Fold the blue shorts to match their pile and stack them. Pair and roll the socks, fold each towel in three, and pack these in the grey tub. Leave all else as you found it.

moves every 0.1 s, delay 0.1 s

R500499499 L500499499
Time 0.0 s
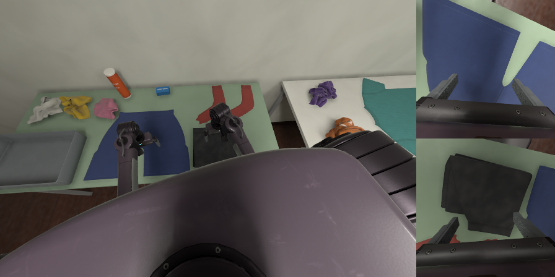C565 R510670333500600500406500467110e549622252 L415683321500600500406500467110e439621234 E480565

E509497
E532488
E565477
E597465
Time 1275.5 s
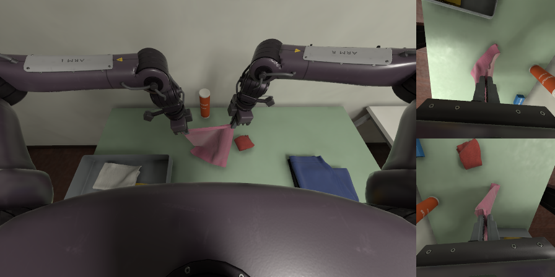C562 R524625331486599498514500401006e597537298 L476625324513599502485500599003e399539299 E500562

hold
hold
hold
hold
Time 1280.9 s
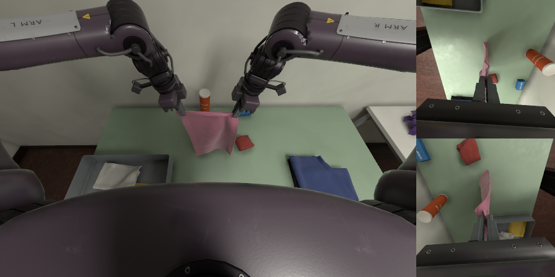C562 R524608333479598500501500400006e600528293 L475606333521598500500500600003e397528295 E500562

hold
hold
hold
hold
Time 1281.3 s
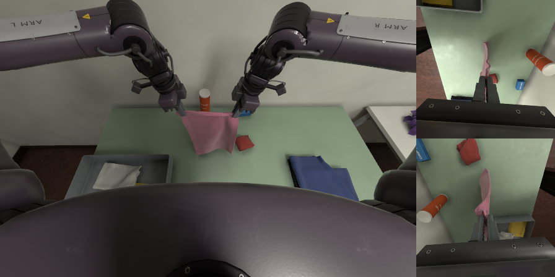C562 R524608333479598500501500400006e600528293 L475606333521598500500500600003e397528295 E500562

hold
hold
hold
hold
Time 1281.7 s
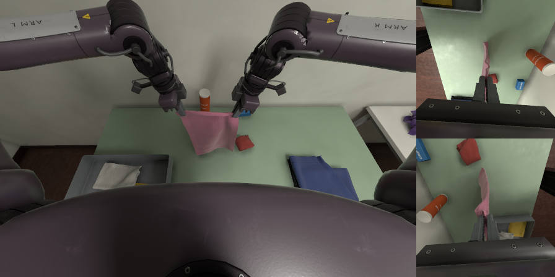C562 R524608333479598500501500400006e600528293 L475606333521598500500500600003e397528295 E500562

hold
hold
hold
hold
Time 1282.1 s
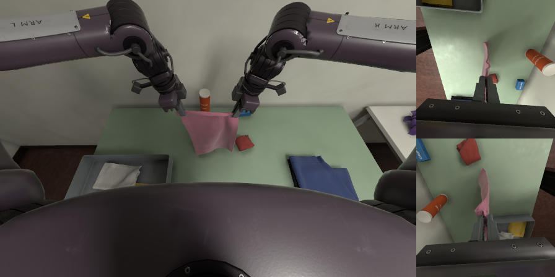C562 R524608333479598500501500400006e600528293 L475606333521598500500500600003e397528295 E500562

hold
hold
hold
hold
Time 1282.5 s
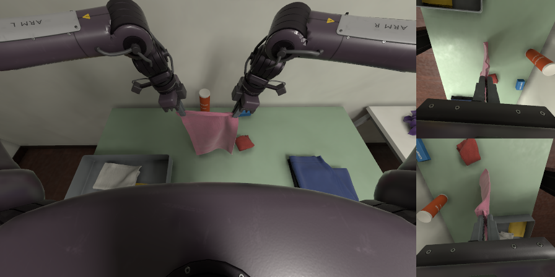C562 R524608333479598500501500400006e600528293 L475606333521598500500500600003e397528295 E500562

hold
hold
hold
hold
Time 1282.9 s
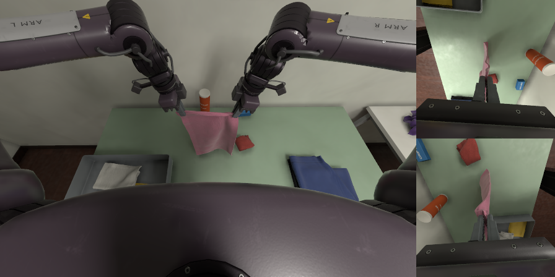C562 R524608333479598500501500400006e600528293 L475606333521598500500500600003e397528295 E500562

hold
hold
hold
hold
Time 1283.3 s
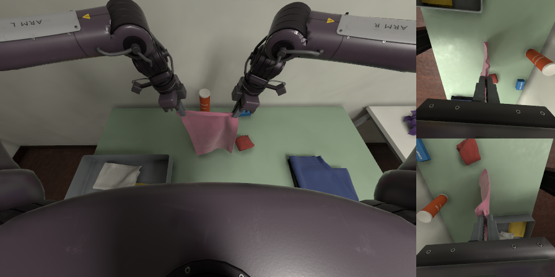C562 R524608333479598500501500400006e600528293 L475606333521598500500500600003e397528295 E500562

hold
hold
hold
hold
